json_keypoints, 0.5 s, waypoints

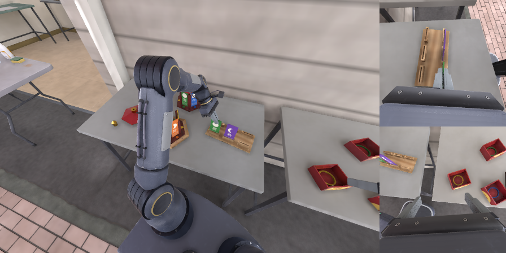R 408 -328 279, 46 21 -86, 41 -91 0, 110. L 517 187 121, 4 -55 -83, -100 -7 0, 2. Camera 36 41 674, 52 34 -78, 55 -84 0
{"right": {"points": [353.5, -352.6, 382.5, 381.8, -268.6, 278.7, 435.1, -387.2, 278.7]}, "left": {"points": [512.8, 253.1, 221.1, 506.4, 185.9, 121.2, 528.4, 187.4, 121.2]}}

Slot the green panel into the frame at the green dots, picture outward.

{"right": {"points": [353.2, -352.2, 382.7, 381.2, -268.3, 278.8, 435.0, -386.7, 279.1]}, "left": {"points": [507.2, 252.3, 260.5, 508.5, 185.9, 160.1, 528.3, 189.1, 160.2]}}
